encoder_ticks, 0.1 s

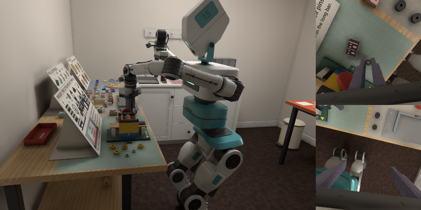R joints 138 57 -90 125 -44 105 -105, 261 -217 1082, 0 0 -100, 0 -100 0, 128. L joints 109 -1 -109 71 115 -79 14, 476 -51 895, 0 0 -100, -80 -60 0, 17. Torso joints 283. Base. Camera 676 1054 1327, -30 -90 -31, -95 29 5
3615,2693,1024,3475,1544,3248,859,128,3287,2035,812,2861,3352,1149,2208,17,283,0,0,2048

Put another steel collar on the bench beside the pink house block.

3615,2693,1024,3475,1544,3248,858,128,3274,2034,806,2864,3341,1161,2212,0,283,0,0,2048
